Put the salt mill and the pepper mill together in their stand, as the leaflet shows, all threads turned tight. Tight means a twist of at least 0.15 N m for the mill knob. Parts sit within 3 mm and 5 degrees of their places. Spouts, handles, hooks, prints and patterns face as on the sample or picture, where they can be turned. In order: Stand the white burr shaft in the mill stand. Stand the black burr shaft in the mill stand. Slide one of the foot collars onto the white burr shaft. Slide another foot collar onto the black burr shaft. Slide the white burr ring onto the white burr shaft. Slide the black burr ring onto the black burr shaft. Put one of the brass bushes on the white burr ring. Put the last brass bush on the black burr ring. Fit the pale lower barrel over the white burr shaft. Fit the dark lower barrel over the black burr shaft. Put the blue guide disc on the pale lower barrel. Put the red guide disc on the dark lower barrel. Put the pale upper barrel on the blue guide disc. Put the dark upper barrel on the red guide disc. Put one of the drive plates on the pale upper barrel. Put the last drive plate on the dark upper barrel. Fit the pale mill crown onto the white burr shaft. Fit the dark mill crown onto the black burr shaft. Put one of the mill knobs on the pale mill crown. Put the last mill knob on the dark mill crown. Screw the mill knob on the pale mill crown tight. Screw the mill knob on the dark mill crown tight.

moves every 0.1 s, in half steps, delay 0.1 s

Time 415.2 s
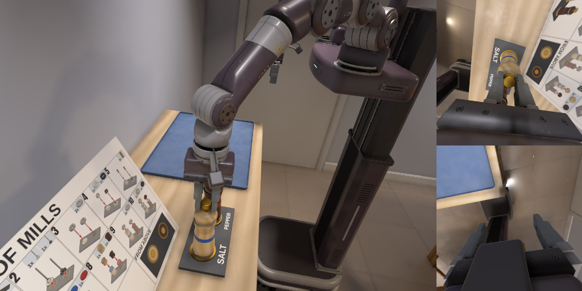C531 R570593555499600500515500599094e577467553 L504606360499600500400499509024e548509397

L499500498500492500500
L499500498
hold
hold
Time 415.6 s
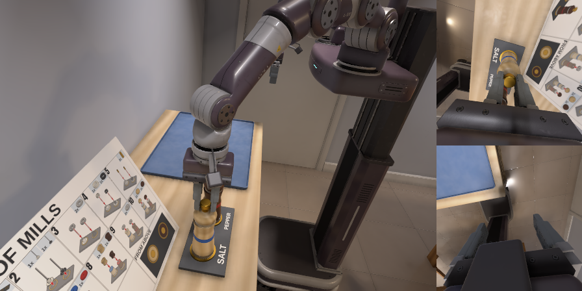C531 R570593554499600500515500599094e577467553 L503606360499600500400499508024e548509397

hold
L503496500500500500500
hold
hold
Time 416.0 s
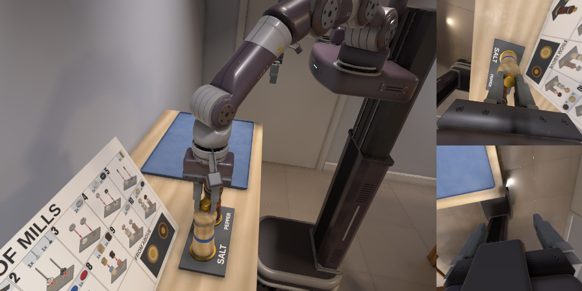C531 R570593554499600500515500599094e577467553 L503605360499600500400499508024e548509397

hold
hold
L504496502500500500510
L502496503500500500509
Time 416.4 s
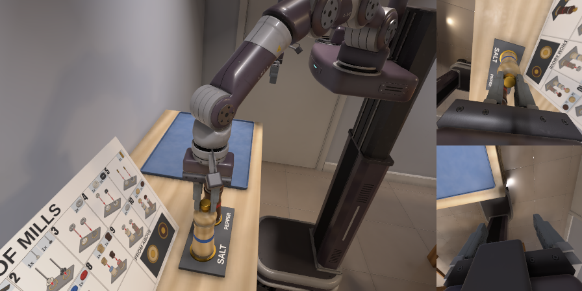C531 R570593554499600500515500599094e577467553 L503605360499600500400499508026e548509397

hold
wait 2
L503498500
hold
hold
